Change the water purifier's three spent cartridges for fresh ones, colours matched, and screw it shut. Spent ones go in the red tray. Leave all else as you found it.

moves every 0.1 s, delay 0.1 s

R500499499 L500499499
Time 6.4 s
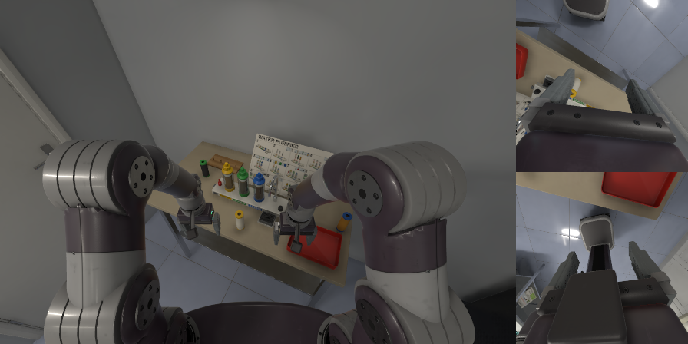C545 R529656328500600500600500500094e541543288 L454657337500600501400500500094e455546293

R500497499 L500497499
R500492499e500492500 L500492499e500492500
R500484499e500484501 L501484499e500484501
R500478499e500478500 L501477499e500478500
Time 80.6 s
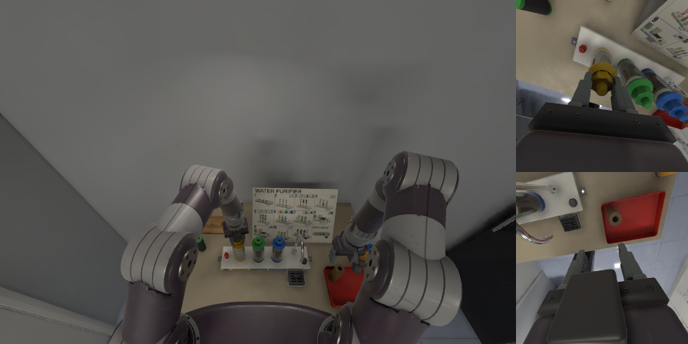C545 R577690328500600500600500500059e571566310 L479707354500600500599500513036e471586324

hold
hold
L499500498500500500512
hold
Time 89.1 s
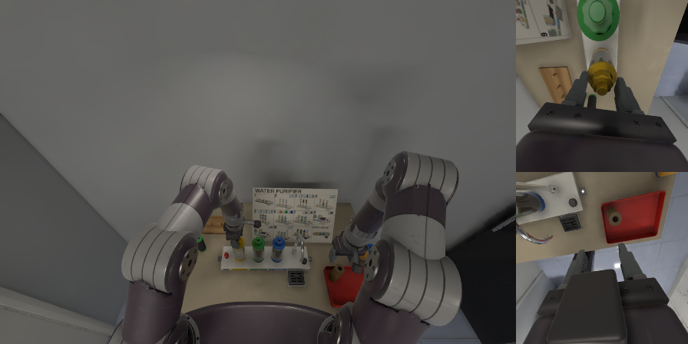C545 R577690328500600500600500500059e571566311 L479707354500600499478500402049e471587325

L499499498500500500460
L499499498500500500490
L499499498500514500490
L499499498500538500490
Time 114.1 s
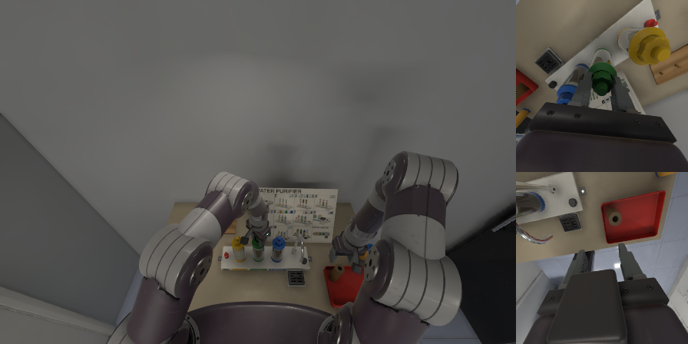C545 R577690328500600500600500500059e571566311 L501707354500600500422500563036e485590321

L499499500500440501500
L499499500500440501500
L498499500500439501500
L498499500499440501500
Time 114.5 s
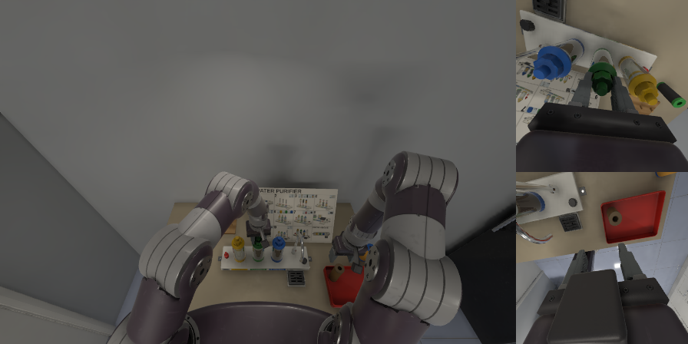C545 R577690328500600500600500500059e571566311 L501707354501600501402501479036e485590322

L498499499499440501500
L498499499499439501500
L498499499499439501500
L498499499499440501500
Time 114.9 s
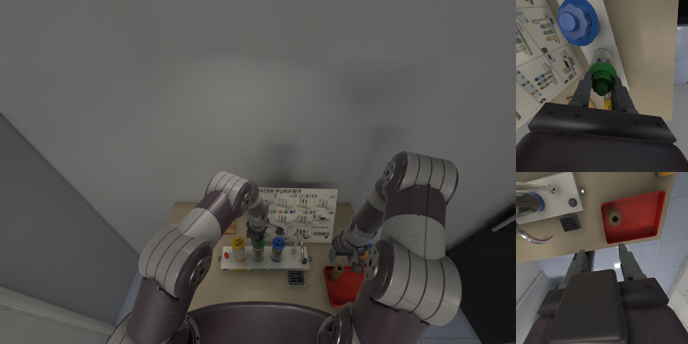C545 R577690328500600500600500500059e570566311 L501707354501600501456501410036e485590321

L498499499499440501500
L498499499499440501500
L498499499499439501500
L498499499499443500500
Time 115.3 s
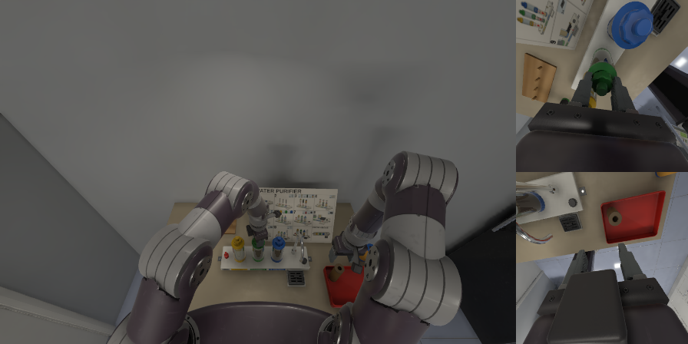C545 R577690328500600500600500500059e570566311 L501707354500600501542501409036e485590321

L498499499499465500500
L498499499499487500500
hold
hold
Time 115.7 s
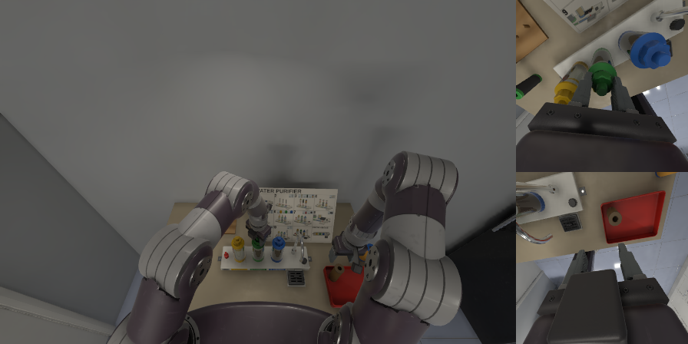C545 R577690328500600500600500500059e570566311 L501707354500600501577501436036e485590321

L498500499499500500512
hold
L499499498499505500500
L499499498499525500500
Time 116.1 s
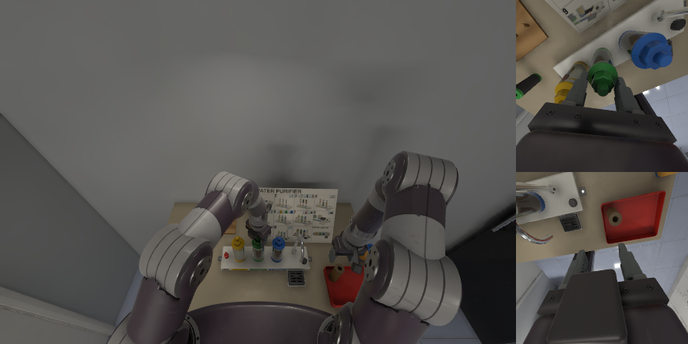C545 R577690328500600500600500500059e571566311 L501707354500600500576500435048e485590321

L499499498500547499500
L499499499500559499500
L499499499500561499500
L499499499500561500500
